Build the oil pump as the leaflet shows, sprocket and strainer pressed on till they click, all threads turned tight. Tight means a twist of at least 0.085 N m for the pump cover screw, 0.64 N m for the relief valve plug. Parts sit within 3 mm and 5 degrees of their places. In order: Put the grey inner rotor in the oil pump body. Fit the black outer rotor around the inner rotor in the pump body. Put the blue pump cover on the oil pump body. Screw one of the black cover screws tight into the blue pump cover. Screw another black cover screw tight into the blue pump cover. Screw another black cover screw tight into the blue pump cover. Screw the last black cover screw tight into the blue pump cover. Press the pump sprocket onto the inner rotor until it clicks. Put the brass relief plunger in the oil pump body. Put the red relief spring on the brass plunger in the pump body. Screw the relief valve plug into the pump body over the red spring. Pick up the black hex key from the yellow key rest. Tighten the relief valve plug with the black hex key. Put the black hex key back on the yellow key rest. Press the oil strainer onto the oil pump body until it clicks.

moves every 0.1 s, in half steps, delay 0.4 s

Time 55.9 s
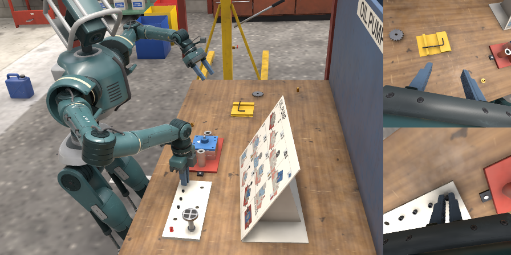C530 R475715525500600500541499591008e423641473 L502680668553577463443500418060e413641732

R508484539500464500500e527484518
R508486539500464500500
R508486539500466500500
R509486538500466500500
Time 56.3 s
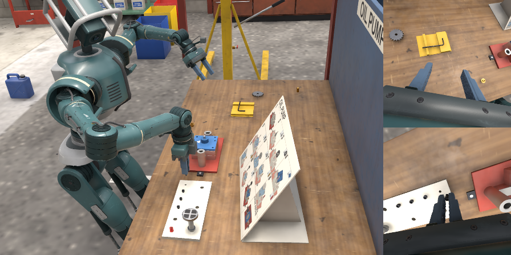C530 R477706531501600500525499597008e426638475 L502680668553577463443500418060e413641732

R509488538500466500500
R509488540500466500500
R508488539500466500500
R508486539500466500500
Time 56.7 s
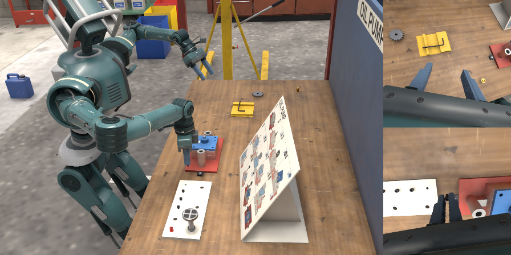C530 R478703539500600500498500600008e433636479 L502680668553577464443500418060e413641732

R508488539500466500500
R508488539500466500500
R508488539500464500500
R509490538500466500500
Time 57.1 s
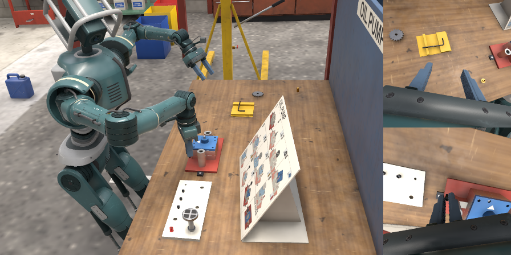C530 R480700548500600500472500596008e439635485 L502680668553577463443500418060e413641732

R508494536500468500500
R505498531500472500500
R504508519500482500500
R502518510500490500500e507502507
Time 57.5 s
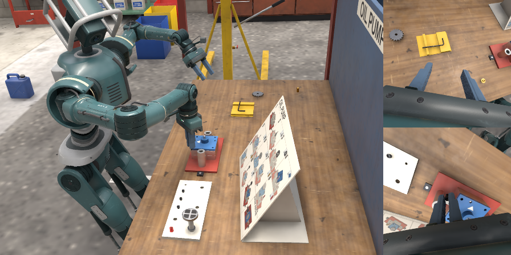C530 R481698556500600500447500585008e445634491 L502680668553577463443500418060e413641732

R501514504 Le500500503
hold
hold
hold
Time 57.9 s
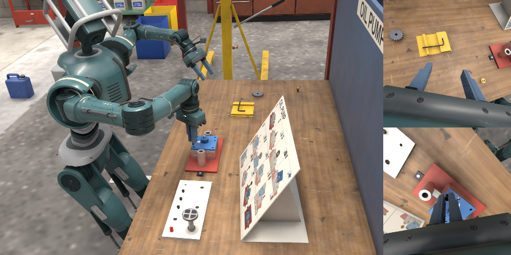C530 R483697563500600500431500573008e449634496 L502680668553577463443500418060e413641732

hold
R500504503
R502506506
R501506509
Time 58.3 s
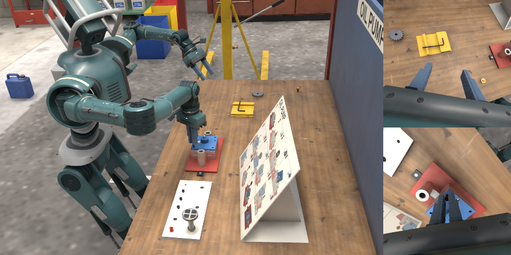C530 R483699564500600500430500571008e450634496 L502680668553577463443500418060e413641732

R500506507503500500500
R501506504
R500504500
R500504500
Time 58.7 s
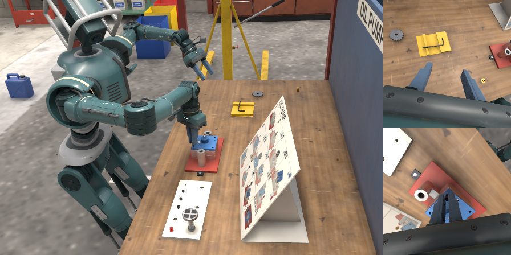C530 R483700564500600500430500571008e450635497 L502680668553577463443500418060e413641732

R500506500
R500508500
R500510500
R500510500
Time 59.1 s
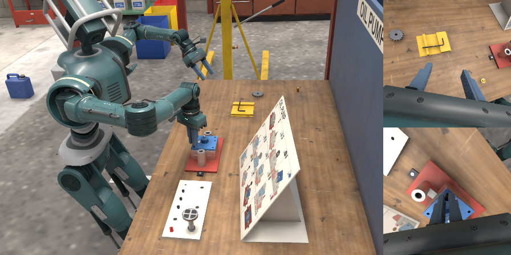C530 R483701565500600501430499571008e450636497 L502680668553577463443500418060e413641732

R500508500
hold
hold
R500502500499548498500
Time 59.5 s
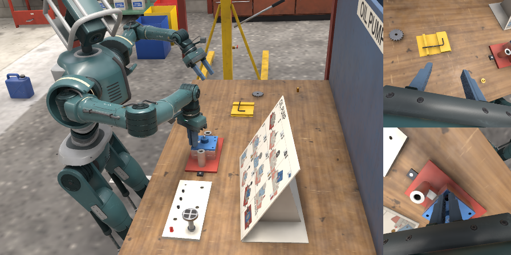C530 R483703565500600501430499571008e451636497 L502680668553577463443500418060e413641732

R500502500499596498500e500494500
R500502500500610500500
R502502499500612500500
R502502499500614500500e500496500
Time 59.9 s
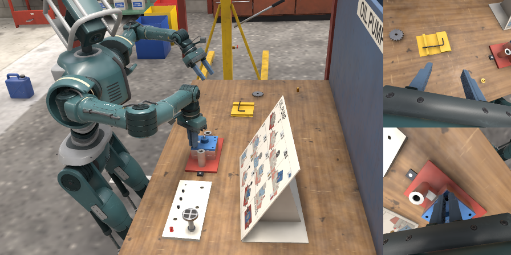C530 R483703565500600501434499575008e451637497 L502680668553577463443500418060e413641732

R502502499500614500500
R502502499500612500500
R502502499500612500500e499496498
R502502499500614500500 L500500500
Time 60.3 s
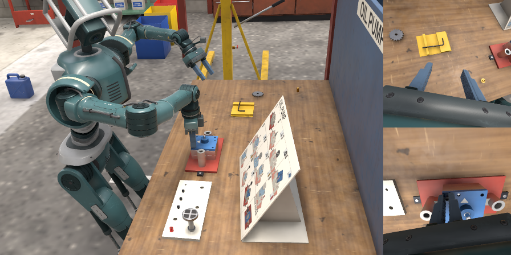C530 R483704565501600501512499599008e451636497 L502680668553577463443500418060e413641732

R502502499500614500500
R500502497500614500500e499496498
R500502497500614500500
R500502497500614500500e501490504
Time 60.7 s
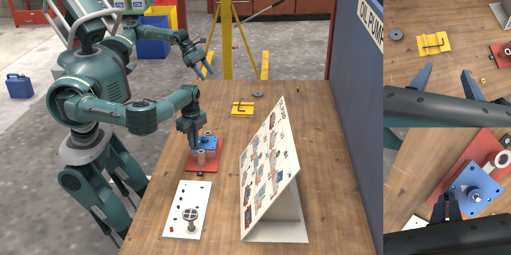C530 R483704565500600501583499556008e451635498 L502680668553577463443500418060e413641732

R500502497500612500500
R500502497500612500500
R499502498500612500500
R499502498498614501500
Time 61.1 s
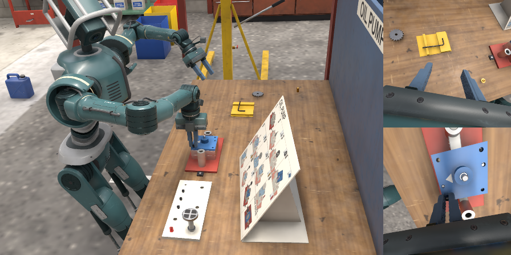C530 R483704565500600501596500472008e451635498 L502680668553577463443500418060e413641732

R499502498498614501500e501494502
R499502498500614500500
R499502498500614500500
R499502498500612500500e501492504
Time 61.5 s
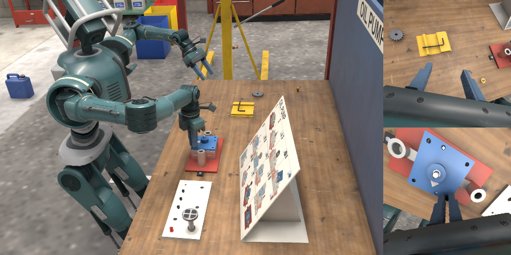C530 R483704565501600501542501409008e451634498 L502680668553577463443500418060e413641732

R500502500500612500500
R500502500501612502500
R500502500501612502500
R500502500500614500500e502488506
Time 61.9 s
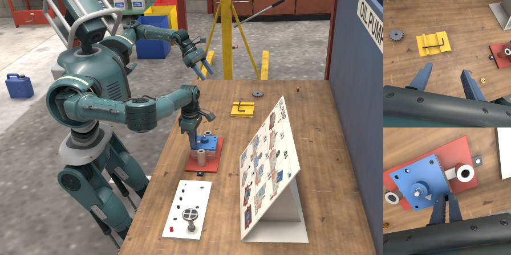C530 R483704565501600501458501409008e451633498 L502680668553577463443500418060e413641732

R500502500498604501500
R500502500500566500500
R500502500500522500500
hold
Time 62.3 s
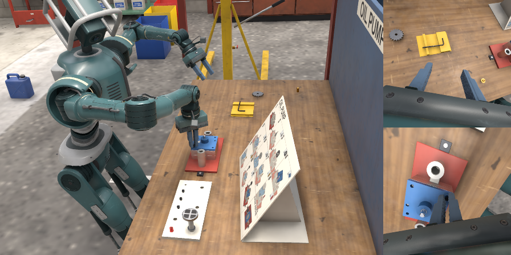C530 R483704565500600501404501472008e451632498 L502680668553577463443500418060e413641732

R500502500500500500500
hold
R500502500500492500510
R500502500500454500506
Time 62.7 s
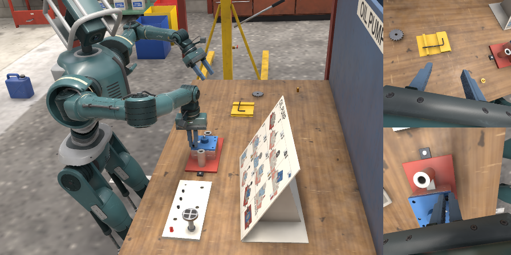C530 R483704565500600501401500512008e451630499 L502680668553577463443500418060e413641732

R500502500500412500500
R500500500500394500500
R500498500500394500500
R502498499500394500500
R502500499500390500500
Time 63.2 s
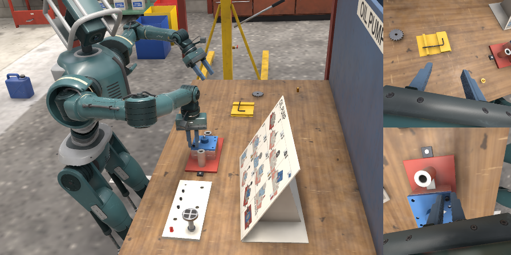C530 R483704565500600501400500498014e451630499 L502680668553577463443500418060e413641732

R500502500500392500500e500500500
R500500500500392500500
R501498502500392500500
R500500500500394500500
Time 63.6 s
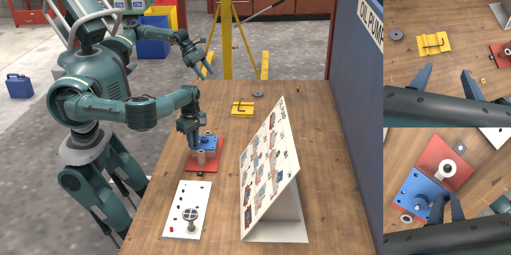C530 R483704565500600501433501426014e451632498 L502680668553577463443500418060e413641732

R500500500500392500500
R500500500500392500500
R500500500500392500500e500500500
R500500500500390500500
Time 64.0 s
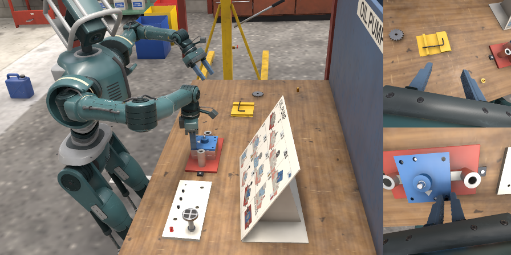C530 R483704565500600501508501400014e451633498 L502680668553577463443500418060e413641732

R500500500500392500500
R500502500500394500500
R500500500500392500500
R500500500500390500500
